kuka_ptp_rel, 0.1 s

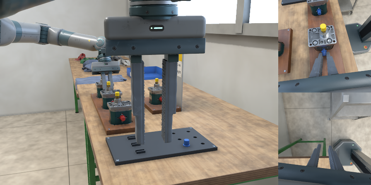R joints 97 81 -79 116 99 -105 -44, 453 -489 213, 0 1 -100, -99 17 0, 28. L joints 81 72 -92 106 -69 65 117, 525 343 48, 0 -50 -87, -100 0 0, 14. Torso joints 722. Base. Camera 333 -836 368, 27 93 -25, 96 -28 -1

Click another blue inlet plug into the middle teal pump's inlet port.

L: PTP_REL {A1 0.01, A2 -0.24, A3 0.01, A4 0.24, A5 -0.21, A6 -0.15, A7 0.51}
L: GRIP(0.2)
